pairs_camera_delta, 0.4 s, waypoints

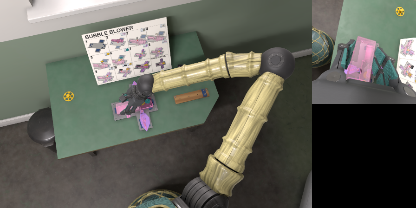R -143 9 1305, -47 38 80, -16 -93 34, 53. Base. Camera 2141, 0 -35 -94

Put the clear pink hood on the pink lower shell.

position x=+63 y=-40 z=+66 rotation rx=-2.8 ry=-14.2 rz=-0.3 grip=-5 | base forward=+0 left=+0 turn_left=+0.0
